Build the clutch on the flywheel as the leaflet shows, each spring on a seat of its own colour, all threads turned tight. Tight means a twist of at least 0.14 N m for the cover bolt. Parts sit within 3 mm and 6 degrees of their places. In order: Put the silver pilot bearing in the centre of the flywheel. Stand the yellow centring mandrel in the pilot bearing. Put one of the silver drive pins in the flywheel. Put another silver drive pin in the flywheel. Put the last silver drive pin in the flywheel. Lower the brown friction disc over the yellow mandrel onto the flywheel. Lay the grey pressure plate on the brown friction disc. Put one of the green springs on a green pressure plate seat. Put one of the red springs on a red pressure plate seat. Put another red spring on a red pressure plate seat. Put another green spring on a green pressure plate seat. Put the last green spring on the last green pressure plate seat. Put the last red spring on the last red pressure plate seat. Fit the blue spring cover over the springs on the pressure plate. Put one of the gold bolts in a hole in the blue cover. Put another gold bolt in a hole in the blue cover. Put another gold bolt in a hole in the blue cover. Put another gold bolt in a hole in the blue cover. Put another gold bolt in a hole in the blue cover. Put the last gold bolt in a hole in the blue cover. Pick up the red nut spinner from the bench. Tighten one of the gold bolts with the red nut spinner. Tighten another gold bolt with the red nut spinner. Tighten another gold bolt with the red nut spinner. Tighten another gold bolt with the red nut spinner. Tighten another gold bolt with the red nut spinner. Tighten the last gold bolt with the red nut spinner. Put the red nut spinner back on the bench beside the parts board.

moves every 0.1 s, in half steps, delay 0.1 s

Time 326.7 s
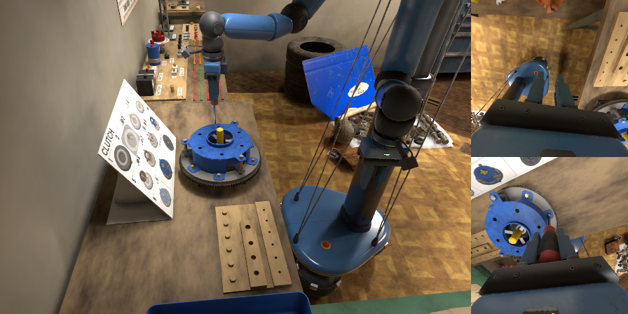C538 R482625494500600500515500599033e549572537 L586635397499600498400499504024e616599469

R500500500500616500500
R500500500500616500500
R500500500500618500500
R500500500500618500500
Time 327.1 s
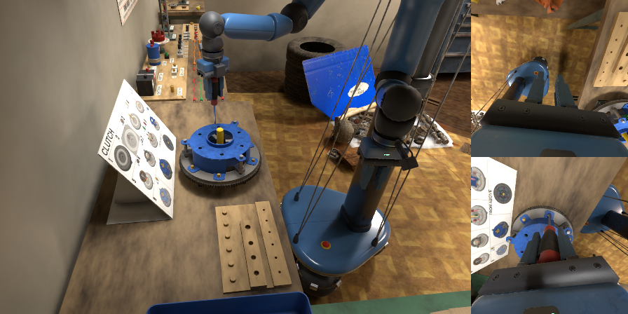C538 R482626494500600500586500551033e549572537 L586635397499600498400499504024e616599469

R500500500500618500500
R500500500500616500500
R501500502500616500500
R501500502500618500500
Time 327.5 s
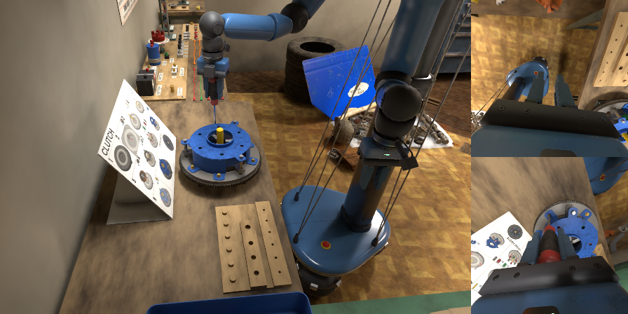C538 R482626494500600500594500465033e549572537 L586635397499600498400499504024e616599469

R500500500502618499500
R500500500502616499500
R501500502500616500500
R501500502500618500500
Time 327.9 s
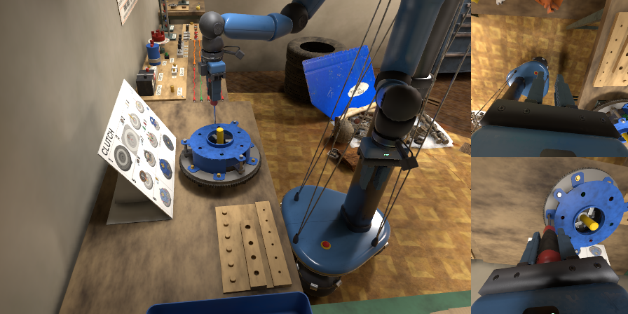C538 R482626494500600500532500405033e549572537 L586635397499600498400499504024e616599469

R501500502500618500500
R501500502500616500500
R500500500500616500500
R500500500501616497500
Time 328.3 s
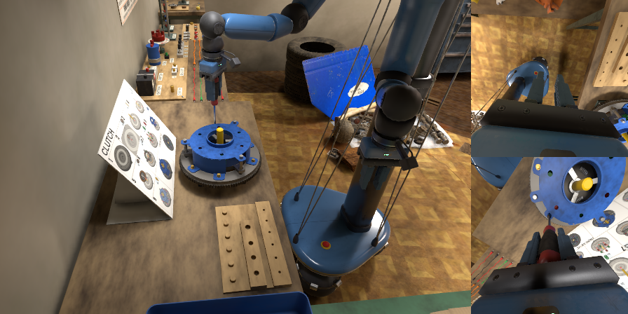C538 R482626494499600499446499416033e549573537 L586635397499600498400499504024e616599469

R500500500500618500500
R503500501500618500500
R501500502500616500500
R500500500500616500500
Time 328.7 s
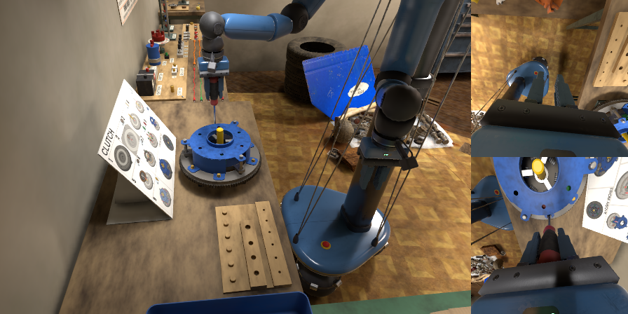C538 R482626494500600500402500479033e549573537 L586635397499600498400499504024e616599469

R500500500500618500500
R500500500500610500510
R500500500500568500500
hold
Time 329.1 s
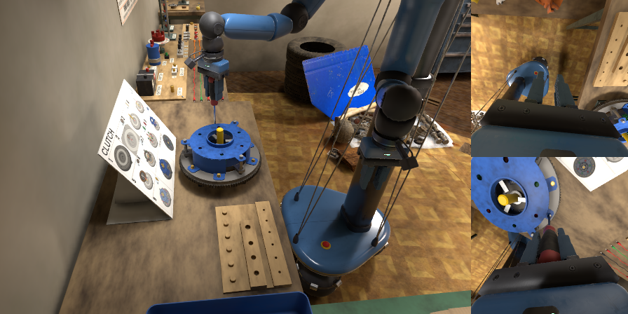C538 R482626494500600500424500565033e549572537 L586635397499600498400499504024e616599469

hold
R500500500500492500500
R500500500500450500500
R500498500500406500500
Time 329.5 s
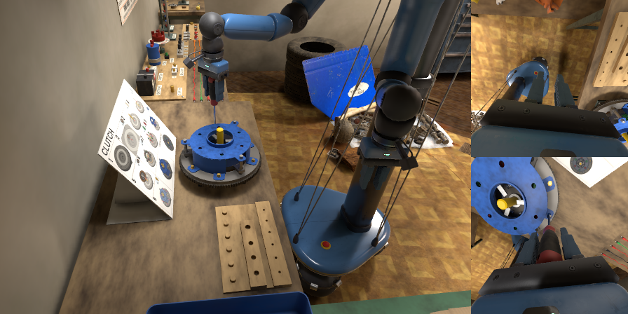C538 R482626494500600500422500563043e549572537 L586635397499600498400499504024e616599469

R500498500500388500500
R500500500500384500500
R500500500500382500500
R503500501500382500500
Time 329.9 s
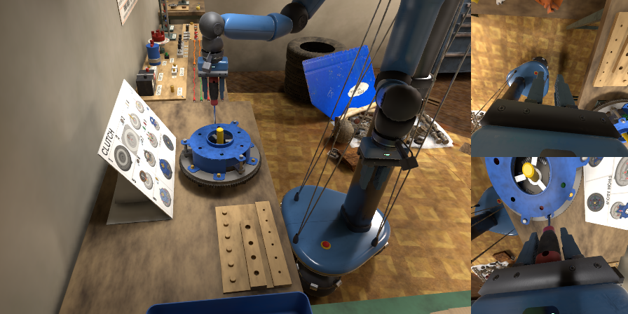C538 R482626494500600500400500494043e549572537 L586635397499600498400499504024e616599469

R503500501500384500500
R500500500500384500500
R500498500500382500500
R500498500500382500500
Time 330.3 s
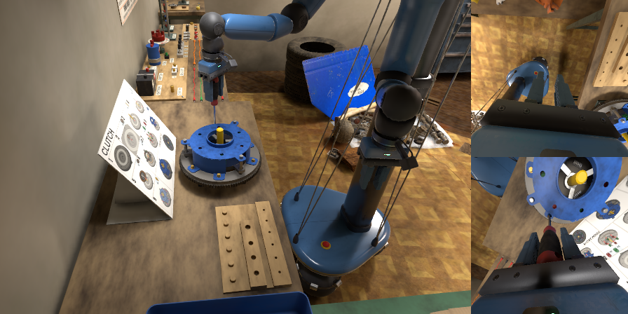C538 R482626494500600500451500413043e549573537 L586635397499600498400499504024e616599469

R500500500500384500500
R500500500500384500500
R500498500502382499500
R500498500502382499500
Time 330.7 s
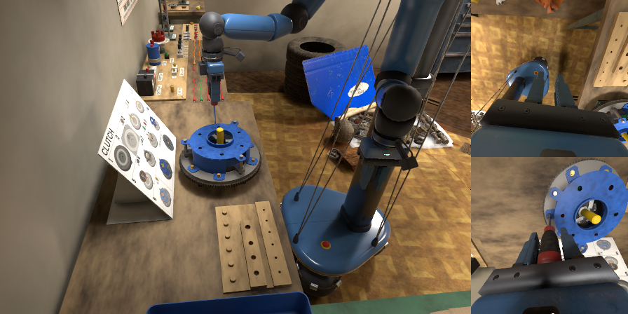C538 R482626494500600499527500404043e549573537 L586635397499600498400499504024e616599469

R500500500500384500500
R501500502500384500500
R501500502500384500500
R500500500500382500500
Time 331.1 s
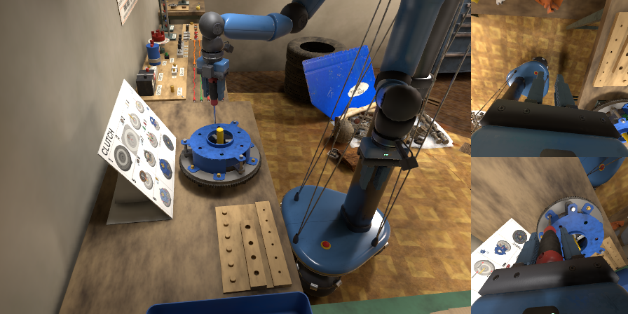C538 R482626494500600500596500471043e549572537 L586635397499600498400499504024e616599469

R500500500500382500500
R502498499500384500500
R502500499500384500500
R500500500500384500500
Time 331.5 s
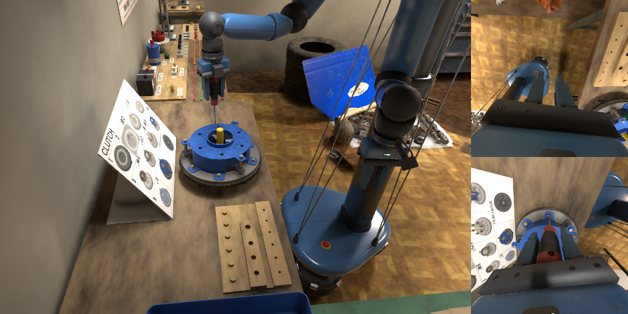C538 R482626494500600500583500556043e549572537 L586635397499600498400499504024e616599469

R500500500500384500500
R500498500500382500500
R500500500500382500500
R500500500500392500460
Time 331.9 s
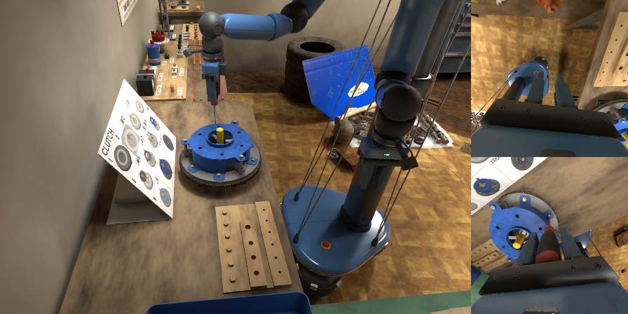C538 R482626494500600500508500600043e549572537 L586635397499600498400499504024e616599469

R501500502500434500460
R500498500500476500460
R500498500500496500465
hold
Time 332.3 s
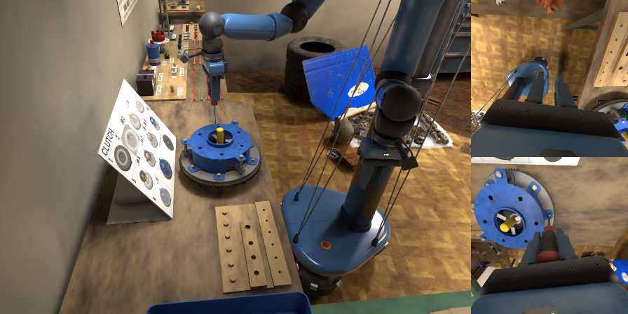C538 R482626494500600500467500594031e549572537 L586635397499600498400499504024e616599469

hold
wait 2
R502500499498544501500
R502500499498590501500
R500500500498604501500
